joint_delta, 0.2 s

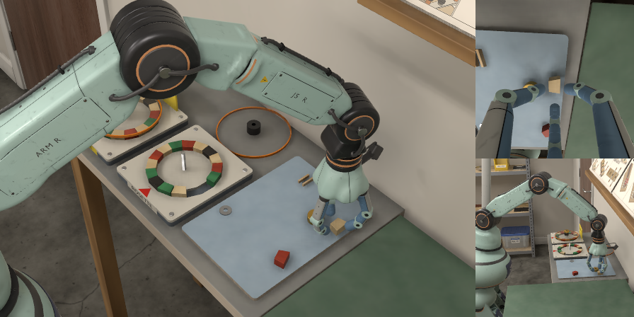R joints 19 45 77 2 52 95, 559 -194 41, 0 -1 -100, -42 -91 1, 35, tips 0 -26 146, 22 13 147, -22 13 146. Torso joints 289. Base. Camera -82 -757 1002, 43 58 -69, 80 -60 -1

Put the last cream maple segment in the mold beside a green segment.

R499509501500490507492t500503500i495498499m504498499
